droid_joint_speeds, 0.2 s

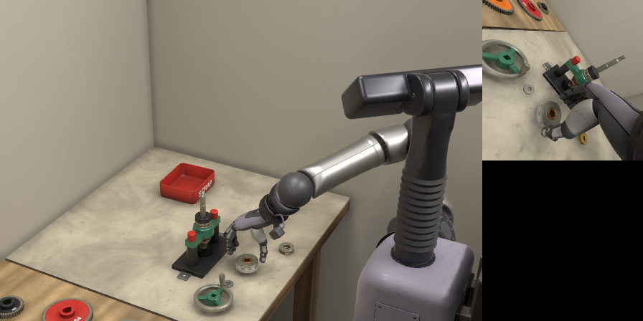R joints 143 72 34 136 -118 -59 67, 431 -187 894, 0 0 -100, 100 3 0, 59, tips 13 3 105, 17 75 105, 3 75 105, -11 74 102. Torso joints 692. Base. Camera -145 1009 1848, 39 -79 -48, -89 -45 1

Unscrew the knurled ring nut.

[0.38, -0.23, 0.36, -0.18, 0.72, -0.44, 0.04, 0.27, 0.000, 0.000, 0.000, 0.000, 0.000, 0.000, 0.000, 0.000, 0.000, 0.000, 0.000, 0.000, -0.003, 0.000, 0.000, 0.00]
